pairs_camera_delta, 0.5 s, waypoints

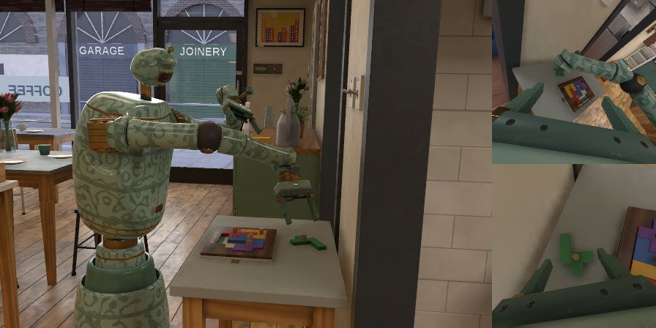R 174 169 1392, 24 88 -42, -92 6 -40, 85. L 1 -139 1625, 36 63 -69, -74 -26 -62, 110. Base. Camera 466, 2 -99 -16

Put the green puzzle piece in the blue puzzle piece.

R: position x=+6 y=+46 z=-10 grip=-44 | L: position x=+0 y=+0 z=+0 | base forward=+0 left=+0 turn_left=+0.0
